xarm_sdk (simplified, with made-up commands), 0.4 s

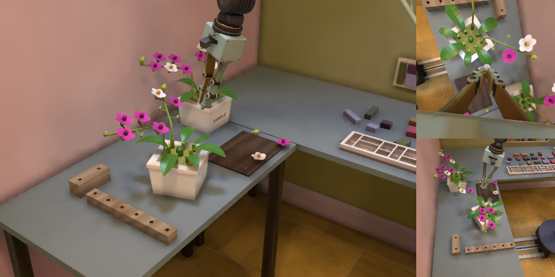R 933 -105 257, 25 10 -96, 90 -39 19, 11. Camera 65 1077 921, 51 -71 -49, -81 -59 1
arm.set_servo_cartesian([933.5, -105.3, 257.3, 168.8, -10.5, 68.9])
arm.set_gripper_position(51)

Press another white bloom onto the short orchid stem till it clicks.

arm.set_servo_cartesian([967.8, -48.4, 261.5, 161.3, -14.2, 76.9])
arm.set_gripper_position(0)
